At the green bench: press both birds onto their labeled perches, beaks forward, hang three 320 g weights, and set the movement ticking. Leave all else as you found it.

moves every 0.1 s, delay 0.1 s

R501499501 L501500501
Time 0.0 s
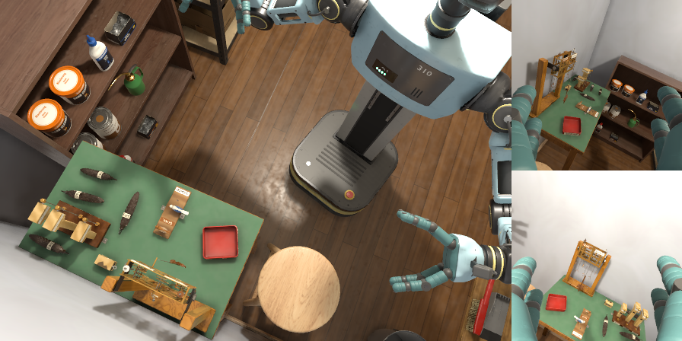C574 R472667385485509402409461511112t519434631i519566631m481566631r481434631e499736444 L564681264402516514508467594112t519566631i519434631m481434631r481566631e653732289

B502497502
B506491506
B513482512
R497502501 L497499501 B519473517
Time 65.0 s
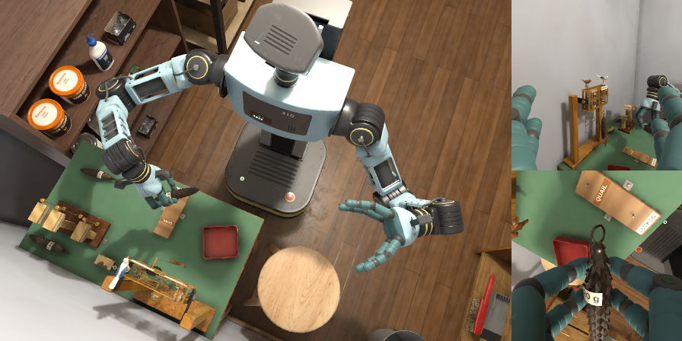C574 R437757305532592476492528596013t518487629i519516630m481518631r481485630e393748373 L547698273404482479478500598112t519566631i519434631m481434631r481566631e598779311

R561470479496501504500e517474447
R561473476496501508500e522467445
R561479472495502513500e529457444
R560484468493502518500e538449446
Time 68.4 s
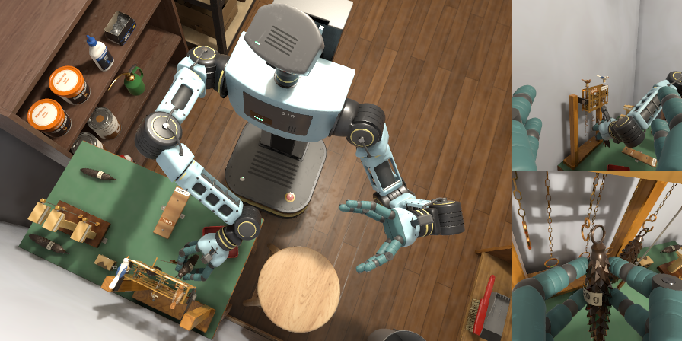C574 R448759256426544450436476573013t518487629i519516630m481518631r481485630e436709332 L547698272404482479478500598112t519566631i519434631m481434631r481566631e598779311

R498508494
R497507494499500500500
R497506495497500501500
R497506495494500503500
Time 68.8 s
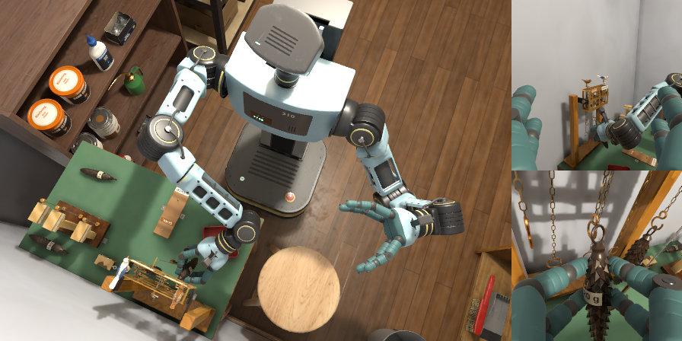C574 R448762254426544449436476573013t518487629i519516630m481518631r481485630e437711331 L547698272404482479478500598112t519566631i519434631m481434631r481566631e598779310

R497506495490500505500
R497506494486500506500t500526485i500456465r500543468
R497507495484500506500
R497507495484500506500
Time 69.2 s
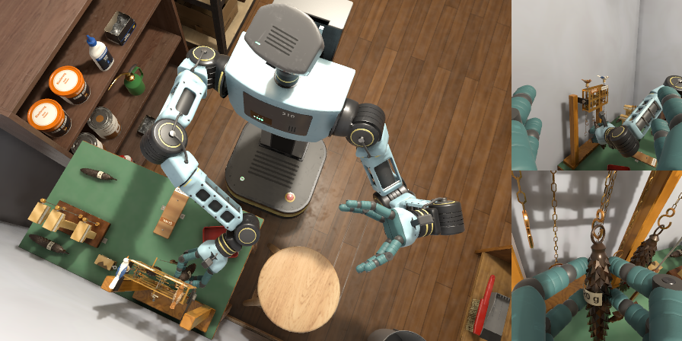C574 R447765251423533445438482576013t518487629i519516630m481518631r481485630e439714330 L547698272404482479478500598112t519566631i519434631m481434631r481566631e598779310

R497505495484500507500
R496504494483500508500
R497504494483500508500
R497503495484499507500
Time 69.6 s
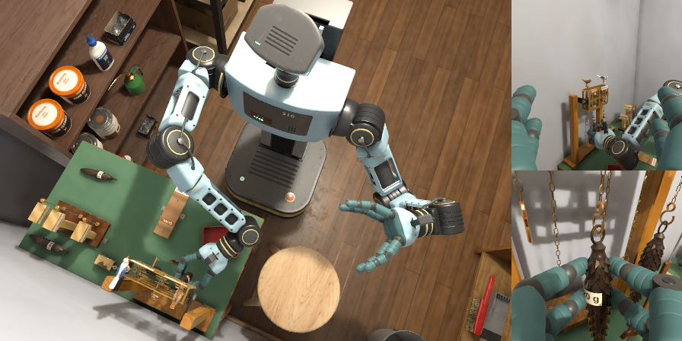C574 R445767249421514440439492579013t518487629i519516630m481518631r481485630e443719327 L547698272404482479478500598112t519566631i519434631m481434631r481566631e598779310

R498502497
R499500499495500502500
hold
hold
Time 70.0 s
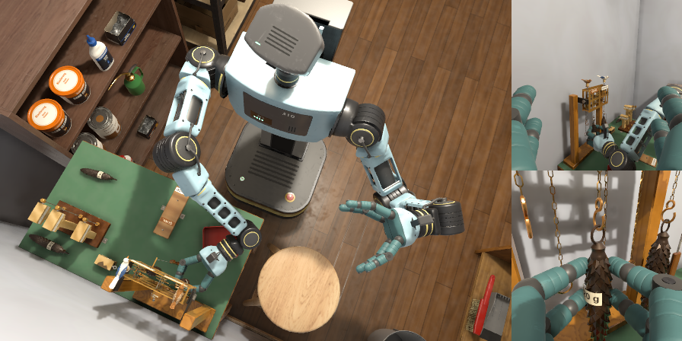C574 R445767247421503439439499579013t518487629i519516630m481518631r481485630e445722327 L547698272404482479478500598112t519566631i519434631m481434631r481566631e598779310

hold
Rt500520490i500464476m500463477r500535478
Rt500507498i500486495m500486495r500513495
Rt500499500i500501500m500501500r500499500
Rt500497500i500503500m500503500r500497500
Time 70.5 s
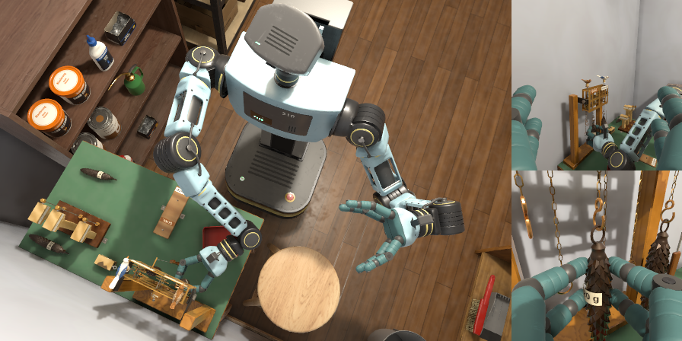C574 R445767247421503439439499579016t518486630i519517631m481519631r481484631e445722327 L547698272404482479478500598112t519566631i519434631m481434631r481566631e598779311

Rt500496500i500505500m500505500r500496500
Rt500492500i500506500m500506500r500493500
R499500502t500493501
Ri500503500m500501500
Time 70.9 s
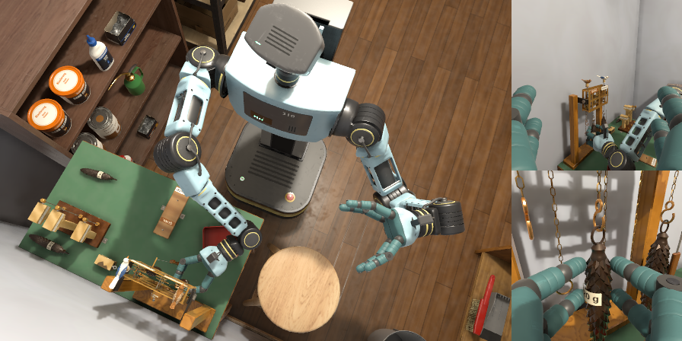C574 R445767247421503439439499579027t518480630i519522631m481524631r481479631e445722327 L547698272404482479478500598112t519566631i519434631m481434631r481566631e598779311

hold
hold
R509499508t500499500
R519499516
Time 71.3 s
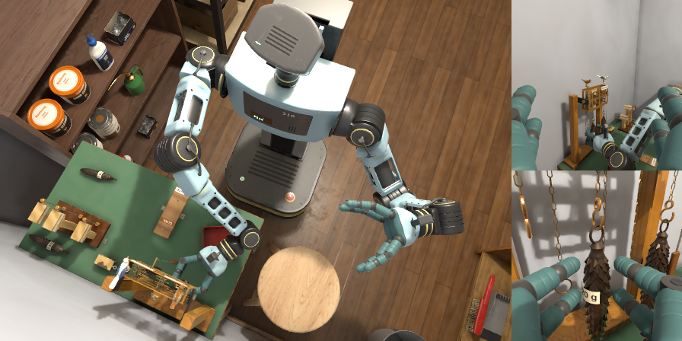C574 R446767248421503439439499579032t518477631i519524631m481524631r481476631e445722327 L547698272404482479478500598112t519566631i519434631m481434631r481566631e598779311

R531498525
R535497531502500500500
R521493535511498498500
R501489538522495495500
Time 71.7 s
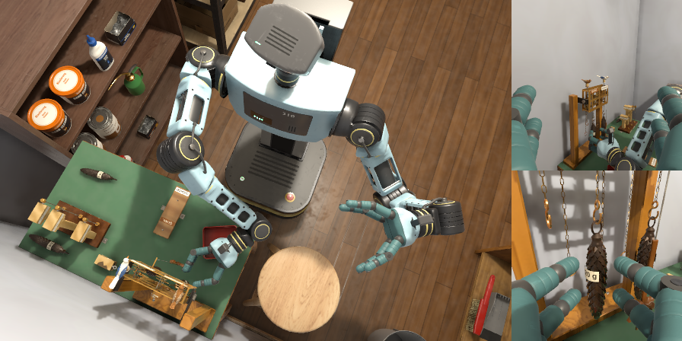C574 R455767255421505439438498579032t518476631i519524631m481524631r481476631e447719327 L548698272404482479478500598112t519566631i519434631m481434631r481566631e598779311

R477484540532492493500
R462481543538489491500
R453480546540488490500
R449480548540487489500
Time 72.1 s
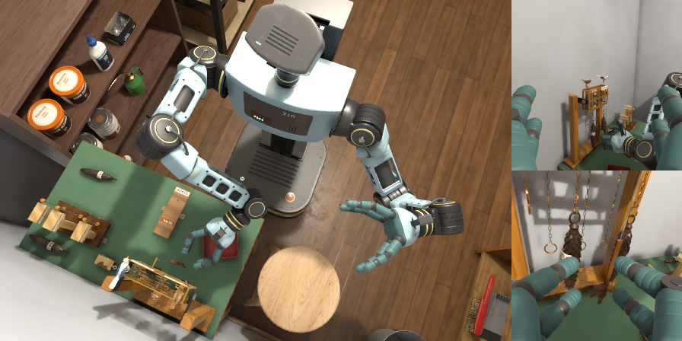C574 R448762269429534438430475567032t518476631i519524631m481524631r481476631e426704339 L547698272404482479478500598112t519566631i519434631m481434631r481566631e598779310

R447481549538486489500
R446482550536484488500
R445485550534483488500
R445487550531483488500
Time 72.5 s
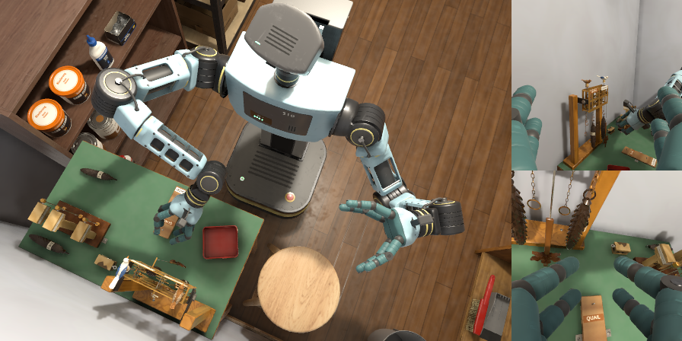C574 R427756288448571452415460534032t518476631i519524631m481524631r481476631e402701366 L547698272404482479478500598112t519566631i519434631m481434631r481566631e598779311

R444489550529483488500
R445490551527482487500
R445491551526481487500e483528557
R445492552524481486500
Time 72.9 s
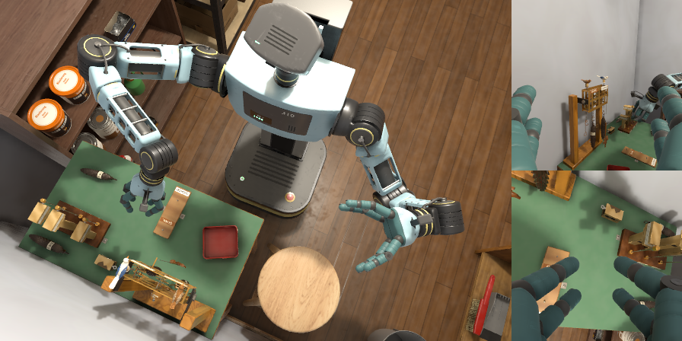C574 R411754303466588467406465506032t518476631i519524631m481524631r481476631e392711390 L547698273404482479478500598112t519566631i519434631m481434631r481566631e598779311

R446493553523480486500
R447494553522479485500
R448495554520479485500
R451496552518480485500
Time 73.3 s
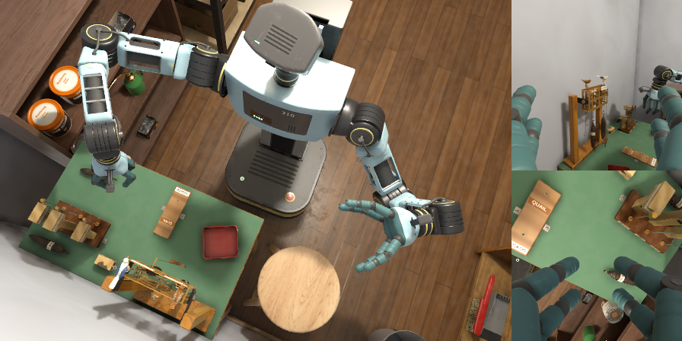C574 R392751321487598487404484475032t518476631i519524631m481524631r481476631e390720402 L547698273404482479478500598112t519566631i519434631m481434631r481566631e598779311

R466497538513486489500
hold
hold
hold
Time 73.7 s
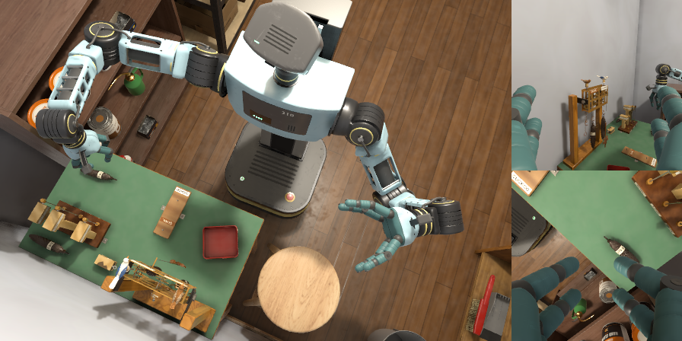C574 R382751333501600499409500460032t518476631i519524631m481524631r481476631e390722404 L547698273404482479478500598112t519566631i519434631m481434631r481566631e598779311

hold
hold
hold
Rt500515501i500518501m500517501r500509502
Rt500521497i500520501m500520501r500516496
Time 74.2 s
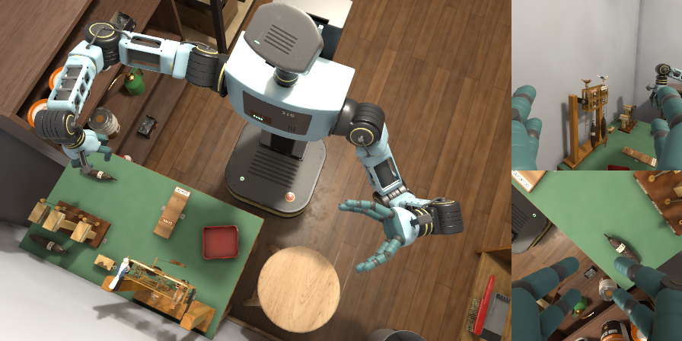C574 R382751333500600500409500460032t518476631i519524631m481524631r481476631e390722404 L547698273404482479478500598112t519566631i519434631m481434631r481566631e598779311

Rt500522496i500520501m500520501r500517496
Rt500513496i500520499m500520499r500518494
Ri500520497m500520497r500514495
Ri500520495m500520495
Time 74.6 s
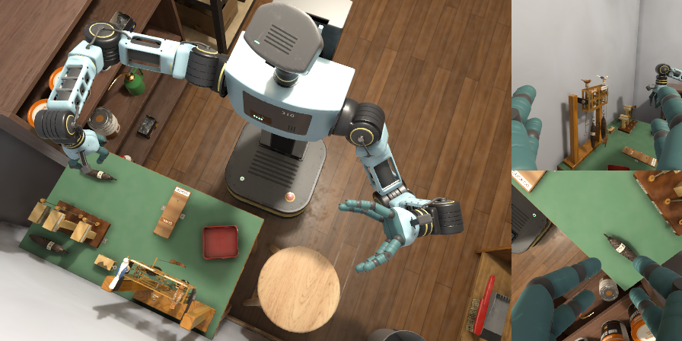C574 R382751333500600500409500460033t518499628i519548632m481548632r481495627e390722404 L547698273404482479478500598112t519566631i519434631m481434631r481566631e598779311

Ri500520494m500520494
Ri500515495m500516495
Ri500511496m500512496
Ri500509497m500509497
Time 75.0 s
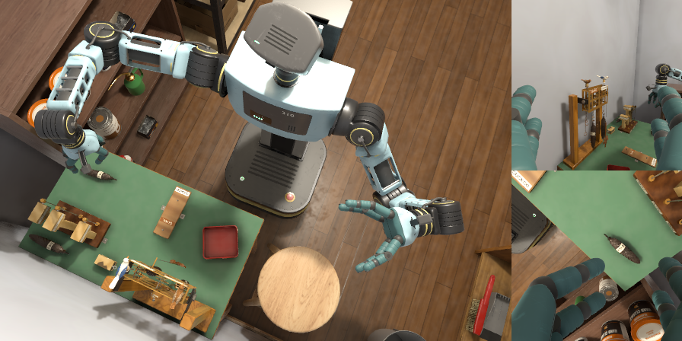C574 R382751333500600500409500460054t518500627i519570626m481570626r481501624e390722404 L547698273404482479478500598112t519566631i519434631m481434631r481566631e598779311

Ri500507498m500508497
Ri500506498m500507497
Ri500506498m500507497
Ri500506497m500507497
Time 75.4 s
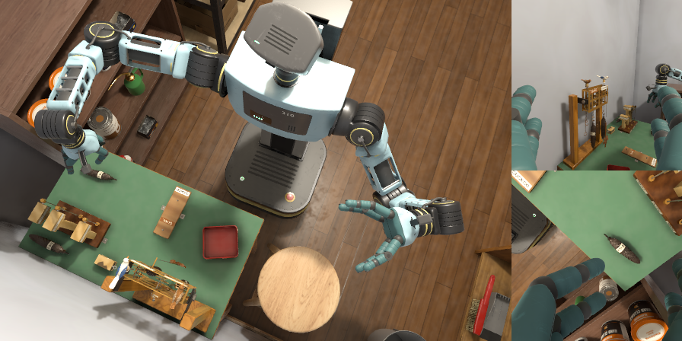C574 R382751333500600500409500460062t518500627i519578623m481579623r481502624e390722404 L547698273404482479478500598112t519566631i519434631m481434631r481566631e598779311

Ri500506497m500506497
Ri500506497m500506497
Ri500506497m500506496
Ri500506497m500506496
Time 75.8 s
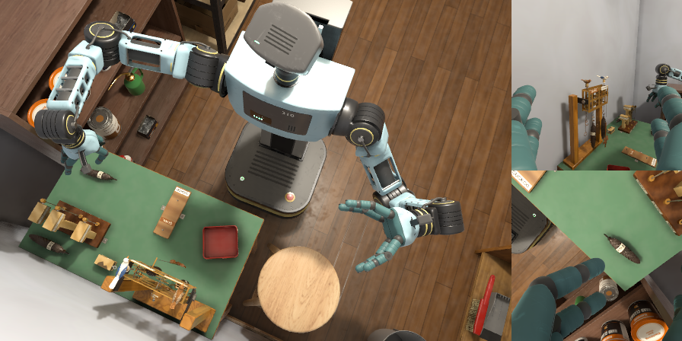C574 R382751333500600500409500460070t518500627i519586620m481587619r481502624e390722404 L547698273404482479478500598112t519566631i519434631m481434631r481566631e598779311

Ri500506496m500505496
hold
hold
Rt500502500i500498502m500497503r500500501
Rt500510500i500480514m500479515r500499505
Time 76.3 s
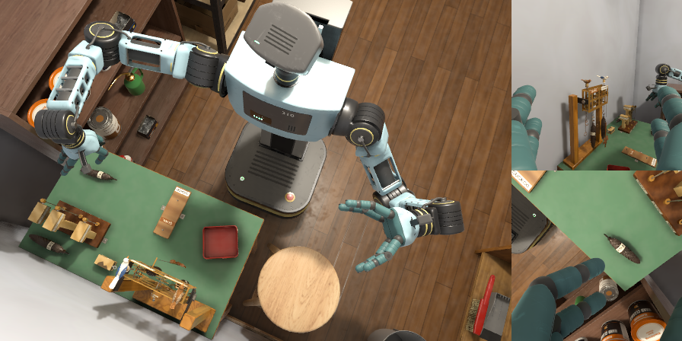C574 R382751333500600500409500460076t518500627i519592616m481592615r481502624e390722404 L547698273404482479478500598112t519566631i519434631m481434631r481566631e598779311

Rt500525496i500451524m500449525r500493512
Rt500531491i500432522m500431522r500488513
Rt500527489i500437512m500437512r500490510
Rr500496504
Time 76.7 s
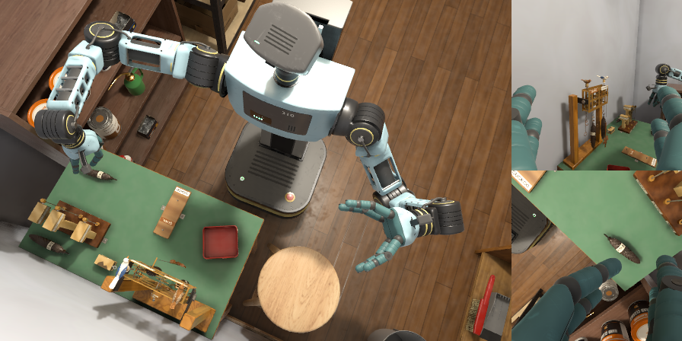C574 R382751333500600500409500460002t518526624i519544640m481542640r481493636e390722404 L547698273404482479478500598112t519566631i519434631m481434631r481566631e598779311

Rt500510493m500480499
Rt500508494i500476499m500490499
Ri500476499r500501500
Rt500487507r500492500
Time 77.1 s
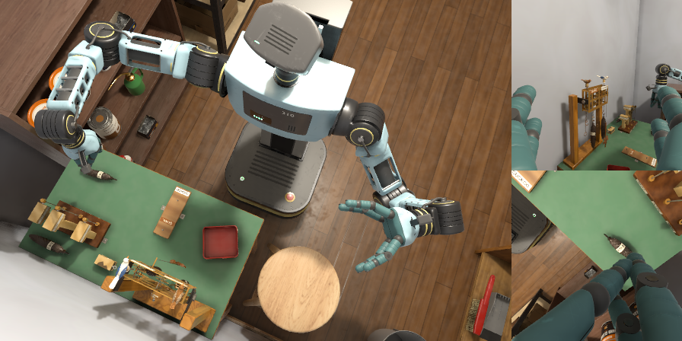C574 R382751333500600500409500460000t518526625i519538641m481513640r481491639e390722404 L547698273404482479478500598112t519566631i519434631m481434631r481566631e598779311

Rt500489506
Rt500489505r500492500
Rt500488504r500492500
Rt500489502i500488499r500492499
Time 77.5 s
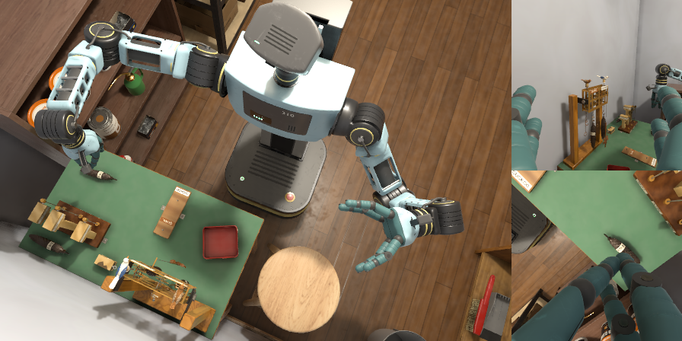C574 R382751333500600500409500460000t518512632i519523641m481511640r481483639e390722404 L547698273404482479478500598112t519566631i519434631m481434631r481566631e598779311

Rt500489502r500492499
Rt500488500r500492499
Rt500488499r500492498
Rt500489499r500492498
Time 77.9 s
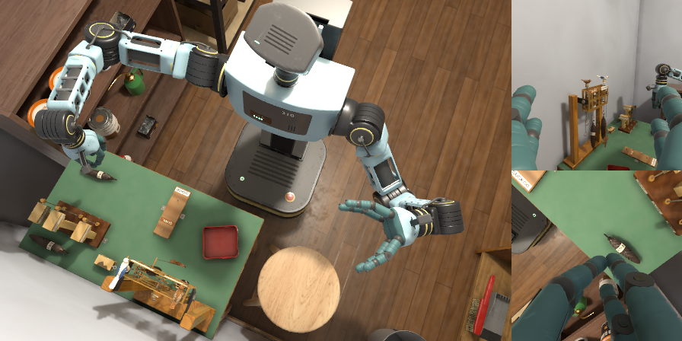C574 R382751333500600500409500460000t518499634i519515640m481511640r481475638e390722404 L547698273404482479478500598112t519566631i519434631m481434631r481566631e598779311

Rt500489497r500492498
Rt500486498i500499500r500492497
Rt500483499r500492497
Rt500480500r500495497
